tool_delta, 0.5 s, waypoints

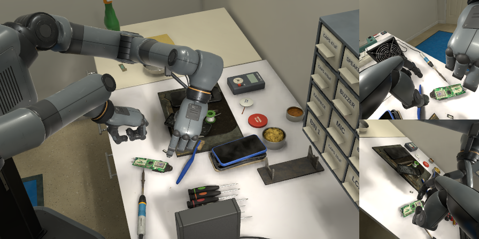R -181 851 904, 0 100 0, 93 0 36, 6, tips 18 30 107, 25 62 109, 6 44 75, -13 40 66. L -64 847 871, -33 94 9, 11 -6 99, 29, tips 17 -15 123, 26 -77 125, 6 -43 74, -13 -40 66. Camera 947, -4 66 75, 100 6 0

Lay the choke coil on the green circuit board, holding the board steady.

done
